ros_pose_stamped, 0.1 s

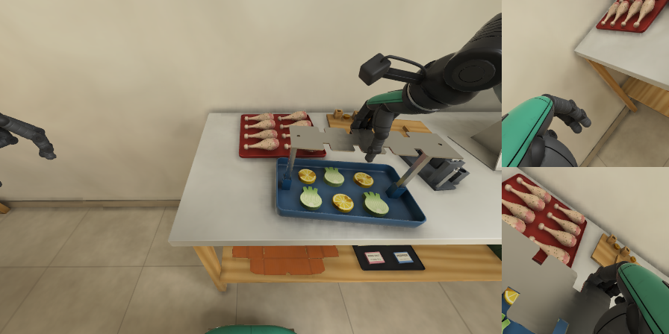R 487 -248 182, -1 0 -100, 99 -11 -1, 75, tips 14 3 125, 21 96 126, 4 92 126, -12 96 121, -27 92 108. L 393 408 204, 1 0 -100, -94 34 -1, 64, tips 15 -7 124, 24 -86 126, 6 -86 126, -10 -40 66, -21 -39 59. Base. Head 0 34. Camera 168 0 427, 71 0 -71, 0 -100 0
right_pose: {position: {x: 0.4874, y: -0.2483, z: 0.1823}, orientation: {x: -0.746, y: -0.666, z: 0.005, w: 0.006}}
right_gripper: {position: 0.0754}
right_thumb: {thumb_x: 0.0142, thumb_y: 0.0035, thumb_z: 0.1251}
right_index: {index_x: 0.0212, index_y: 0.0959, index_z: 0.1256}
right_middle: {middle_x: 0.0044, middle_y: 0.0918, middle_z: 0.1257}
right_ring: {ring_x: -0.0124, ring_y: 0.0960, ring_z: 0.1214}
right_little: {little_x: -0.0272, little_y: 0.0923, little_z: 0.1081}
left_pose: {position: {x: 0.3926, y: 0.4082, z: 0.2039}, orientation: {x: -0.573, y: 0.820, z: -0.003, w: 0.004}}
left_gripper: {position: 0.0641}
left_thumb: {thumb_x: 0.0150, thumb_y: -0.0071, thumb_z: 0.1245}
left_index: {index_x: 0.0236, index_y: -0.0860, index_z: 0.1258}
left_middle: {middle_x: 0.0064, middle_y: -0.0864, middle_z: 0.1257}
left_ring: {ring_x: -0.0103, ring_y: -0.0400, ring_z: 0.0660}
left_little: {little_x: -0.0213, little_y: -0.0392, little_z: 0.0595}
base: {forward: 0.0000, left: 0.0000, turn_left: 0.000}
head: {pan: 0.002, tilt: 0.601}

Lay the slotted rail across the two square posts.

right_pose: {position: {x: 0.4881, y: -0.2458, z: 0.1805}, orientation: {x: -0.746, y: -0.666, z: 0.005, w: 0.005}}
right_gripper: {position: 0.0602}
right_thumb: {thumb_x: 0.0159, thumb_y: 0.0414, thumb_z: 0.1210}
right_index: {index_x: 0.0202, index_y: 0.0724, index_z: 0.1268}
right_middle: {middle_x: 0.0044, middle_y: 0.0857, middle_z: 0.1247}
right_ring: {ring_x: -0.0124, ring_y: 0.0885, ring_z: 0.1221}
right_little: {little_x: -0.0279, little_y: 0.0942, little_z: 0.1070}
left_pose: {position: {x: 0.3922, y: 0.4084, z: 0.2039}, orientation: {x: -0.573, y: 0.820, z: -0.003, w: 0.004}}
left_gripper: {position: 0.0642}
left_thumb: {thumb_x: 0.0148, thumb_y: -0.0077, thumb_z: 0.1244}
left_ring: {ring_x: -0.0104, ring_y: -0.0401, ring_z: 0.0662}
left_little: {little_x: -0.0207, little_y: -0.0392, little_z: 0.0586}
base: {forward: -0.0002, left: 0.0001, turn_left: 0.000}
head: {pan: -0.001, tilt: 0.601}
